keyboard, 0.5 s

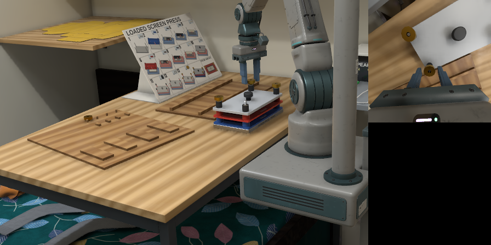R 190 512 1887, 1 100 0, -85 0 -53, 41. Base. Camera 1461, -2 33 94, 100 7 0

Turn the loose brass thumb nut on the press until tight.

> w1 q53
